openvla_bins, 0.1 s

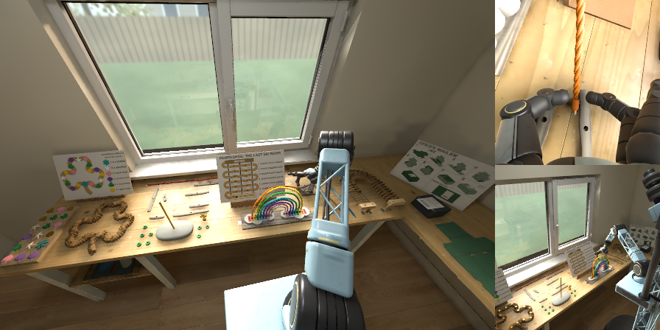R 369 165 1169, -53 70 48, -34 -69 64, 27, tips 0 -26 158, 30 125 157, 0 24 160, -30 124 157. Base. Camera 906, 0 -76 -65

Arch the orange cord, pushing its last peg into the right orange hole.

127 128 128 128 128 128 38 128 130 128 128 128 128 128 124 128 128 128 128 128 128 128
